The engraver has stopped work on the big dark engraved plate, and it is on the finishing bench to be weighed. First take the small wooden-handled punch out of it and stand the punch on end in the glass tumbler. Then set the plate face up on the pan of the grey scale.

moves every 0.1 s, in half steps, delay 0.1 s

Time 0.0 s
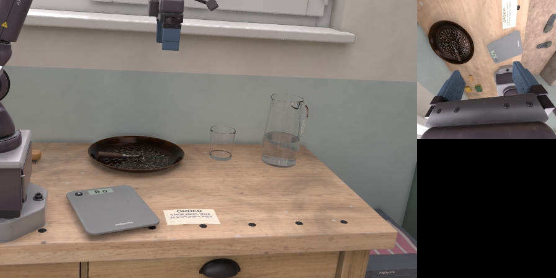C519 R479550565500600500521500402094e413497529

hold
R495508506
R488522514500500500492
R476542530
R463562544500500500493
R455578553
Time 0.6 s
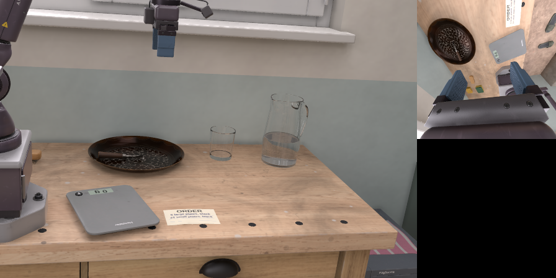C519 R474559571500600500521500402079e412497530

R452584556500498500494
R451584559
R451584559500500500494
R451584559
R449584559502500499493
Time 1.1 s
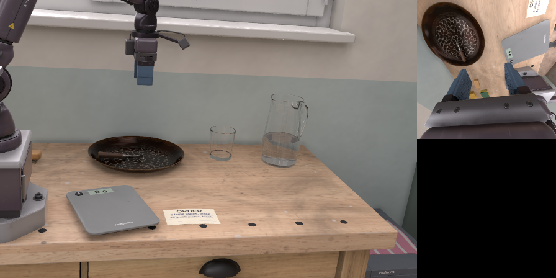C519 R461582587500600500521500402067e414500538

R451584559
R451584559500498500494
R451586561
R451584561500500500493
R453584558
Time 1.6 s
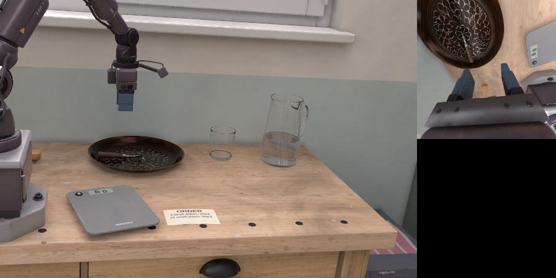C519 R449603601500600499522499402047e418506550

R452584556502498499497
R455586553
R461590545
R474578533
R487558519
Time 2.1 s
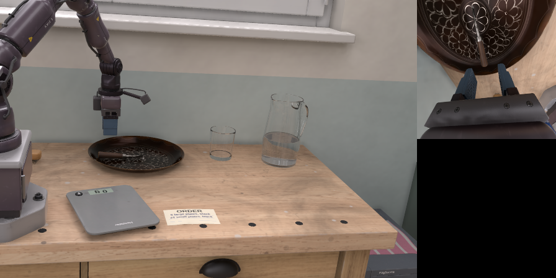C519 R437628616500600500523500403044e419522570

R494532508
R499512502
R500502500
hold
hold
R500508500
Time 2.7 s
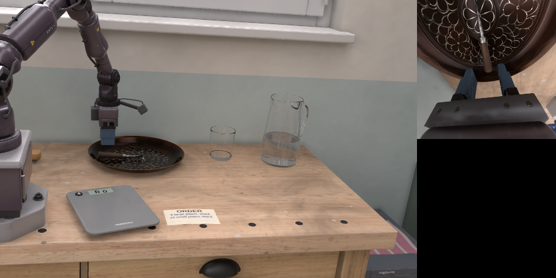C519 R436632617500600500523500403044e419525572

R502520499
R502536499500502500500
R502548501
R502548501
R502540501500502500500
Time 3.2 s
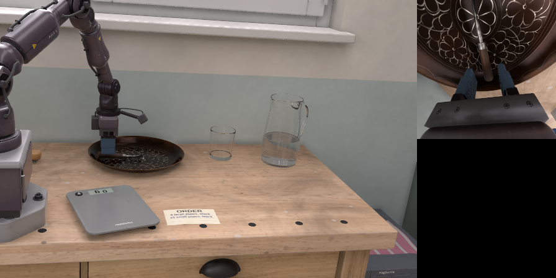C519 R437641617500600500522500402044e420530575

R502526499
hold
hold
R500500500500500500460
R500500500500500500460
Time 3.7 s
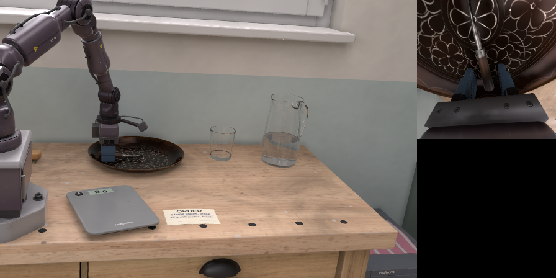C519 R437645617500600500521500402035e421535577

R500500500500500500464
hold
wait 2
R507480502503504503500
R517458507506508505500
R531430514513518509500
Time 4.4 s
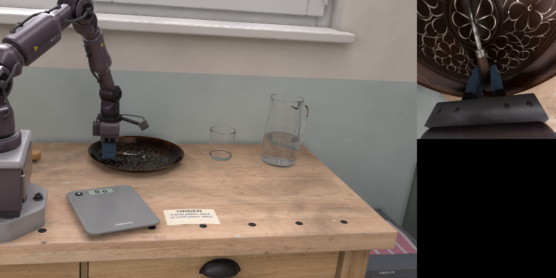C519 R439641617499600502518502402018e423532575

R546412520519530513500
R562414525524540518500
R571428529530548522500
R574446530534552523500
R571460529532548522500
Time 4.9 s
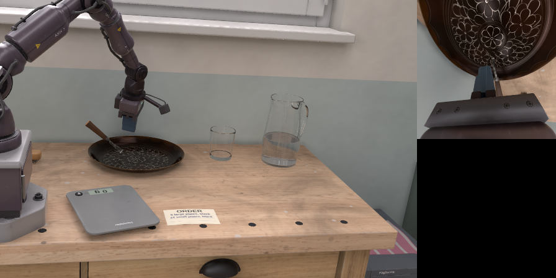C519 R455621624488595529478526406000e434525560

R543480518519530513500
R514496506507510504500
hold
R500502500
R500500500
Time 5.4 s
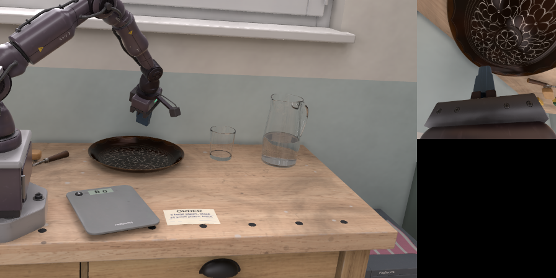C519 R460619626487591539464532412000e438526557

hold
hold
R484502496498490499510
R467504493495476497500
R444504488492460494500
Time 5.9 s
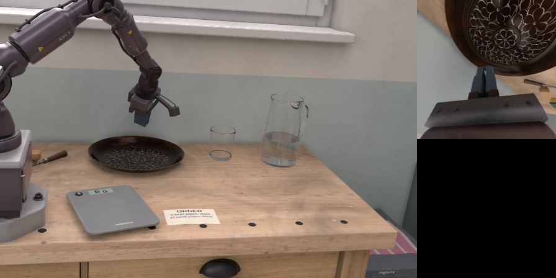C519 R457619626485592536472531409010e438526557

R428506484488448493507
R420508482486442494500
R417508481486440494507
R416508479487440491500
R418506479487440491507
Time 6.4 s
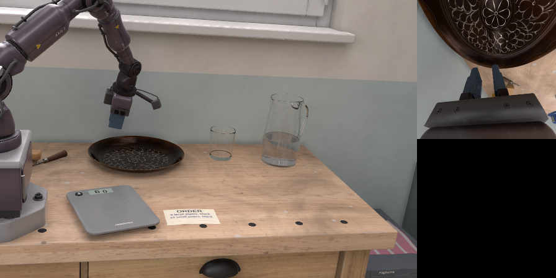C519 R436621621478596514524520405024e431522561

R421506480486440494500
R421508480486440494508
R419508481485440492500
R421510480485440492505
R423524479488446493500
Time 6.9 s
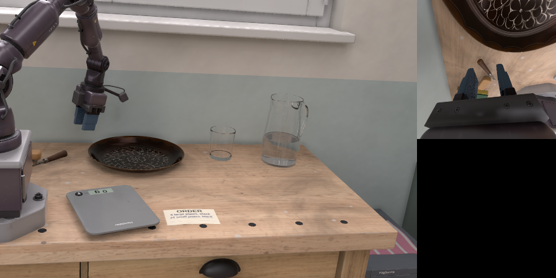C519 R415623615484598490573505432044e420521568

R425540481490456495500
R445544485495474497500
R468538491498490499500
R486522496
hold
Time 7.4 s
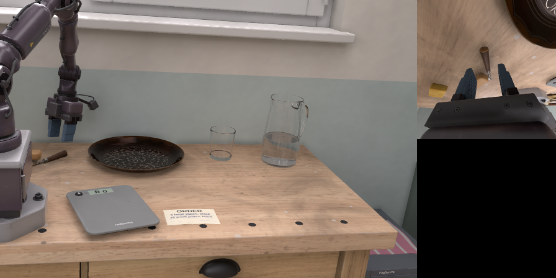C519 R402632612490598482586499449044e414525574

hold
hold
R499514498501502502500
R496530495501504502500
R495542491500504500500
R493548492500504500500
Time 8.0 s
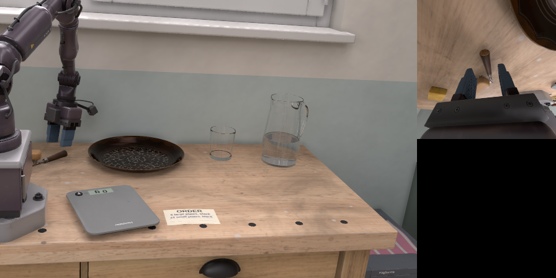C519 R402636611489598482585500447044e414527576

R494544493500504500500
R494534495500504500500e507524510
R497518497e510514505
R499506498e504504501
hold
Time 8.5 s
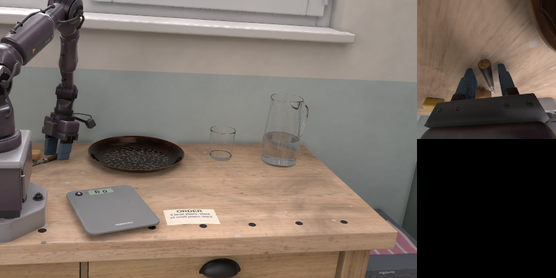C519 R400645610488598482584500445044e415534579

hold
R500500500500500500460
R500500500500500500460
R500500500500500500460
hold
hold
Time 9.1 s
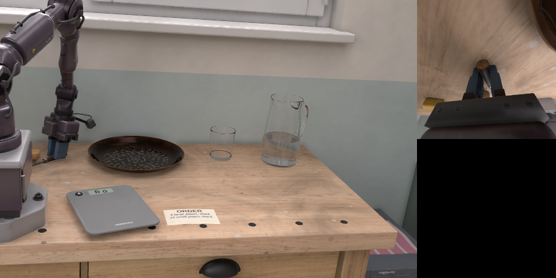C519 R400645610488598482584500445016e415534579

hold
R509482503503500497500
R523460508508502493500
R546434513514502490500
R564420518518502484500
R583420525521504481500
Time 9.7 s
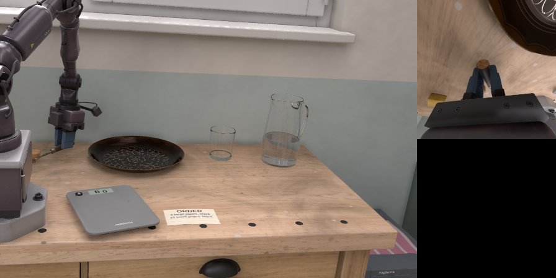C519 R409633612496600492583499444016e415523572

R599430531525504480500
R610446534527504479500
R617458534527504479500
R619462535525504478500
R619462535525504478500
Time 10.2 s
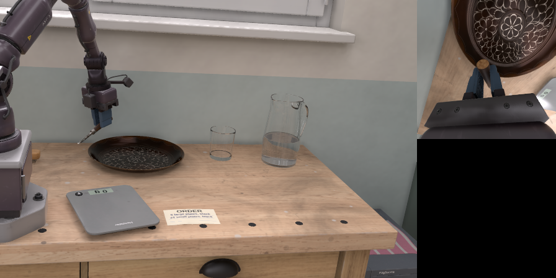C519 R435619620513598514581498441016e417516565

R617462536527504479500
R619464533527504479500
R619462533527504477500
R617462534527504477500
R617462536527504479500
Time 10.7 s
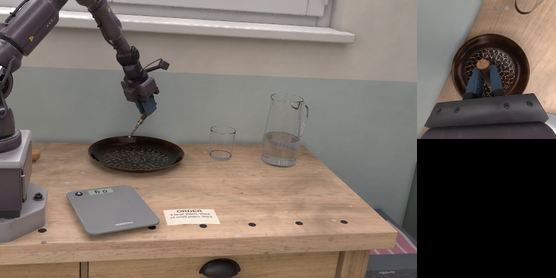C519 R467609629532588535578496437016e423517562

R617462536527504479500
R619460533527504479500
R617460534527504479500
R617460534527504479500
R615462534527504477500
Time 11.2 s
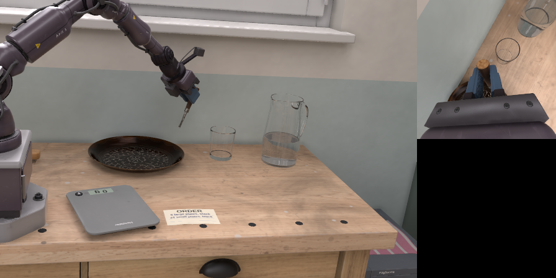C519 R499598638549569553575498434016e434526561

R615474534527504477500
R608486534527504479500
R587500524523504485500
R557508514516502489500
R528510508
